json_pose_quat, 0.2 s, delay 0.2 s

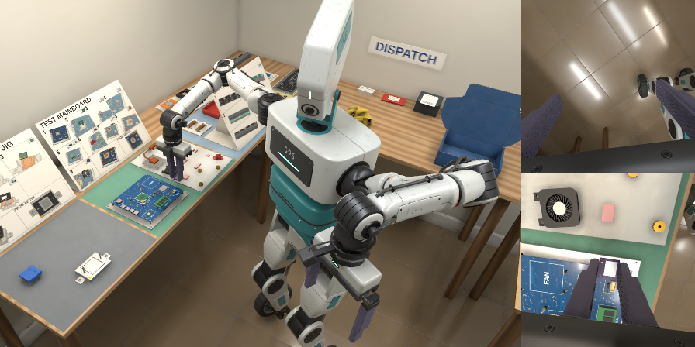R 324 -455 71, 0 0 -100, -49 87 0, 26. L 362 447 415, 0 0 -100, 0 -100 0, 128. Base. Camera 767 748 1146, -44 -63 -64, -84 54 5
{"right": {"position": [0.324, -0.455, 0.071], "rotation": [0.002, 0.251, -0.968, 0.001], "gripper": 0.026}, "left": {"position": [0.362, 0.447, 0.415], "rotation": [0.000, -1.000, -0.001, 0.000], "gripper": 0.128}, "base": [0.000, 0.000, 0.000]}

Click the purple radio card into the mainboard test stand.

{"right": {"position": [0.354, -0.422, 0.050], "rotation": [0.002, 0.246, -0.969, -0.002], "gripper": 0.000}}
